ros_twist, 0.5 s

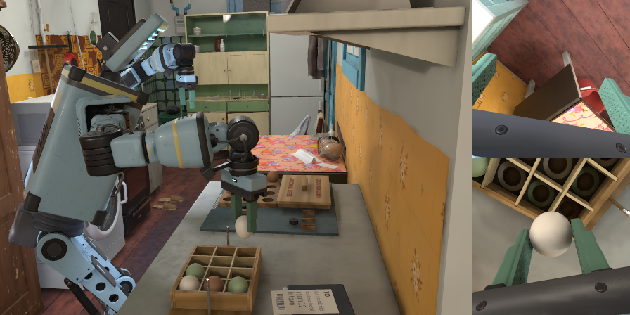R 255 -721 136, -1 0 -100, -19 98 0, 42. L 430 168 294, 0 0 -100, 0 100 0, 110. Base. Camera -148 -1580 540, 40 88 -25, 91 -42 -3

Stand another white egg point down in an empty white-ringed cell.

right_twist: {linear: {x: -0.076, y: -0.103, z: -0.045}, angular: {x: 0.01, y: 0.00, z: 0.03}}
right_gripper: {position: 0.038}
left_twist: {linear: {x: 0.000, y: 0.000, z: 0.000}, angular: {x: 0.00, y: 0.00, z: 0.00}}
left_gripper: {position: 0.110}
cmd_vel: {linear: {x: 0.000, y: 0.000}, angular: {z: 0.000}}
